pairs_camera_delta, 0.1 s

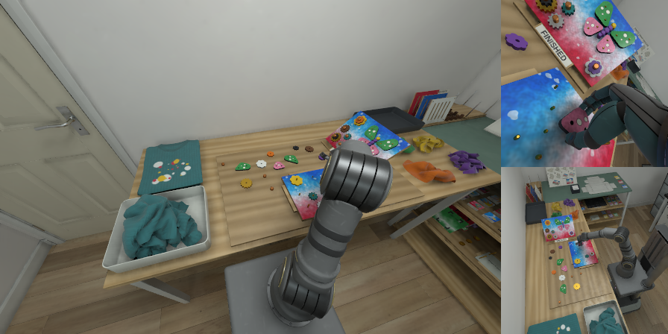R 397 56 724, 0 69 72, 92 -28 26, 40, tips 12 11 104, 18 64 106, 4 64 106. Base. Camera 622, 0 -69 -72

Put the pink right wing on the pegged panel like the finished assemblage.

position x=+1 y=+4 z=+4 rotation rx=+0.0 ry=+0.3 rz=+0.4 grip=-15 thumb thumb_x=+1 thumb_y=+21 thumb_z=-4 index index_x=-1 index_y=-14 index_z=-3 middle middle_x=+1 middle_y=-7 middle_z=-2 | base forward=+0 left=+0 turn_left=+0.0
